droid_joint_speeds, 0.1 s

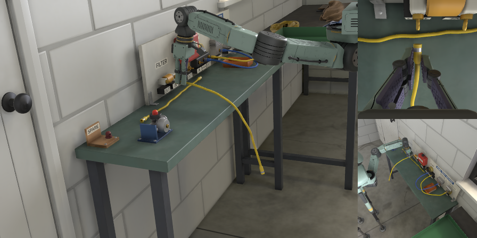R joints -63 103 78 81 -98 -95 -21, 793 199 884, 17 0 -99, 0 -100 0, 12. Torso joints 523. Base. Camera -22 1708 1361, 46 -82 -35, -88 -46 -9

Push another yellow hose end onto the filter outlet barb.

[0.18, 0.00, 0.03, -0.27, 0.05, -0.01, 0.10, 1.00, 0.000, 0.000, 0.000, 0.00]
